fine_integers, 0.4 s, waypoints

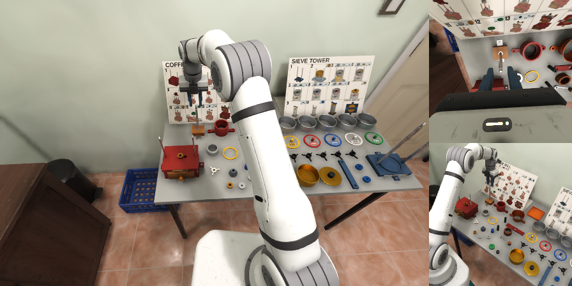R 654 293 188, 0 0 -100, 14 -99 0, 30. Base. Camera 0 157 731, 63 5 -78, 8 -100 0
65429,29325,18758,31333,2149,-46,2980,0,0,0

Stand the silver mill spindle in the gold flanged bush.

65445,29319,12299,31337,2143,-36,2980,-14,1,-6
